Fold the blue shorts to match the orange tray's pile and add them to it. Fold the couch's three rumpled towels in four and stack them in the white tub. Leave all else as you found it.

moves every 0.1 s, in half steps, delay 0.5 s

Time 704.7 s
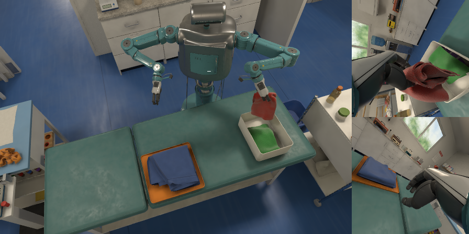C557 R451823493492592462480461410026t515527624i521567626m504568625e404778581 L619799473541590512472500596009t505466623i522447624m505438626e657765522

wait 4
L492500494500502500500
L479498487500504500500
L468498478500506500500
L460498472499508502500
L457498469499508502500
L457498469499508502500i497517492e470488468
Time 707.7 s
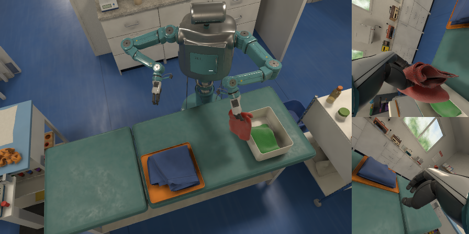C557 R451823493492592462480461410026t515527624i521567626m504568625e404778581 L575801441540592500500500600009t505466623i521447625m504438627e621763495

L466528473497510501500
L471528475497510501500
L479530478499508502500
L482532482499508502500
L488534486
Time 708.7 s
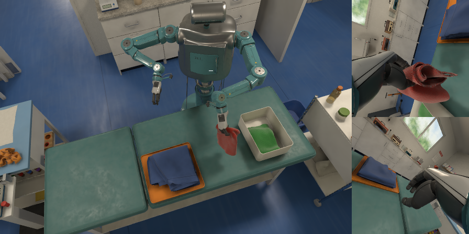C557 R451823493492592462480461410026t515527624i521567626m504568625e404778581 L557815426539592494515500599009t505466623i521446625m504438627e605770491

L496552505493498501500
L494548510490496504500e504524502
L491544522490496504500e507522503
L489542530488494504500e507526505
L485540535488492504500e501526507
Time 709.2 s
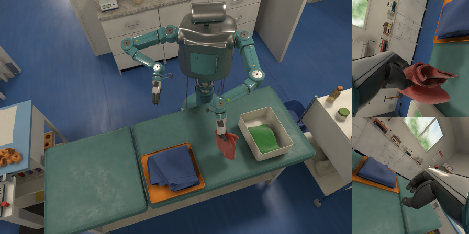C557 R451823493492592462480461410026t515527624i521567626m504568625e404778581 L556828423538592492517501599009t505466623i521446625m504438627e603777492

L485538537488492504500
L485534537486492503500
L486534540486492503500
L485532541486490503500
L485530541486490503500
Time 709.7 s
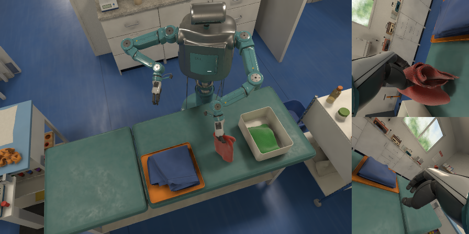C557 R451823493492592462480461410026t515527624i521567626m504568625e404778581 L554840428536592485512511599008t505465623i521446625m504437627e604784493

L485532541486490503500
L485534541487490501500
L486534540487490501500
L486532540487490501500
L487534540488490502500e471526512
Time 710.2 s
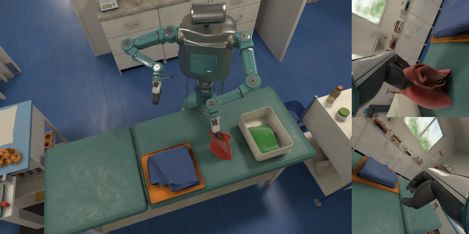C557 R451823493492592462480461410026t515527624i521567626m504568625e404778581 L550849438535591477504523597008t504465623i521446625m504437627e601792495

L486534538488490502500
L487530531489492500500
L488526528489492500500
L493518523491494501500
L495514517496496500500
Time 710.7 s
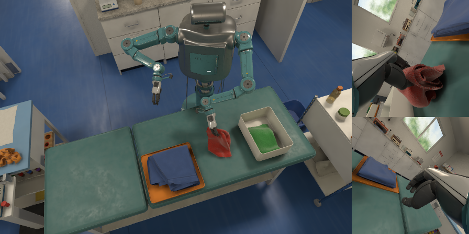C557 R451823493492592462480461410026t515527624i521567626m504568625e404778581 L546858449536588470495535594008t503464623i521446625m504437627e595800498

hold
L499504502
hold
hold
hold
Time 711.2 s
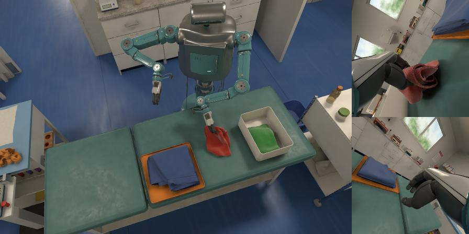C557 R451823493492592462480461410026t515527624i521567626m504568625e404778581 L543864456538586465488542590007t502464622i521446625m504437628e590806502

L498504506497498501500
L496510514496498500500
L495518522491496501500
L494522526489494500500
L492526529489494500500
L489524530491494501500
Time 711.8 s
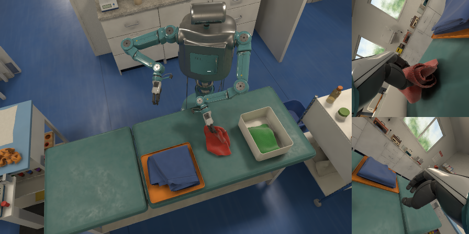C557 R451823493492592462480461410026t515527624i521567626m504568625e404778581 L543865457538586465487543590007t502464622i521446625m504437628e589807502

L489524530491494501500t516468487
L490522528491494501500m500518492
L489522530491494501500
L489522530491496501500
L487520531494498500500
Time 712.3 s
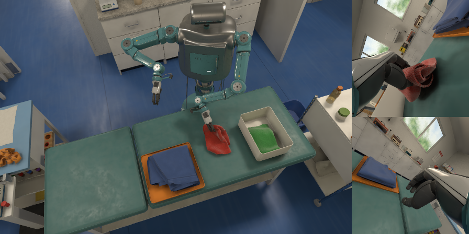C557 R451823493492592462480461410026t515527624i521567626m504568625e404778581 L542871463539583460483549586007t502463622i521446625m504437628e584813507

L488518530494498500500
L488516528494498500500
L488514523496498500500
L490510518497498501500
L495506513497498501500
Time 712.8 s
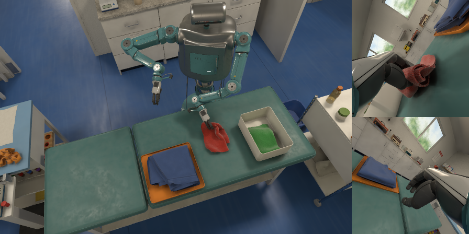C557 R451823493492592462480461410026t515527624i521567626m504568625e404778581 L539876470541580456479555581007t501463622i521446625m503436628e578818514

L497504507e499510513
Le501508509
hold
hold
L514496508497502501500
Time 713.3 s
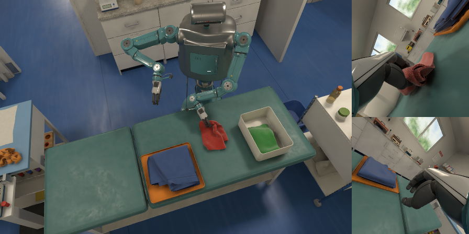C557 R451823493492592462480461410026t515527624i521567626m504568625e404778581 L536880476542578454477558578006t501463622i521446625m503436628e574821519

L525494513497504503500t516476492i499514493m501515493
L520496509494506504500t515494499i500500498m501506496
L511500500494506504500t514501502i500496500m501505497
L503502497494504504500t515508502i499490500m500500497
L503504497496504505500t512503501i499494500m500503498
